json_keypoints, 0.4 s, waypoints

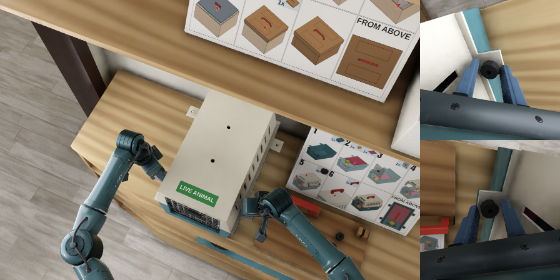R 520 135 1010, 3 27 -96, -39 89 24, 34. L 526 446 1008, 3 -28 -96, 51 83 -23, 34. Base. Camera 179 124 2248, 38 16 -91, 39 -92 0
{"right": {"points": [516.5, 102.5, 1125.6, 530.7, 111.3, 1003.7, 509.7, 159.2, 1016.7]}, "left": {"points": [522.0, 480.0, 1123.5, 539.3, 468.7, 1002.3, 512.2, 424.1, 1014.4]}, "base": [0.0, 0.0, 0.000]}

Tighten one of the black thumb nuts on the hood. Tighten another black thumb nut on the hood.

{"right": {"points": [518.8, 102.6, 1125.1, 517.2, 116.8, 1004.3, 525.4, 154.3, 1015.2]}, "left": {"points": [522.2, 478.5, 1124.2, 543.9, 454.6, 1006.9, 507.7, 438.7, 1010.2]}, "base": [0.1, 0.1, 0.000]}
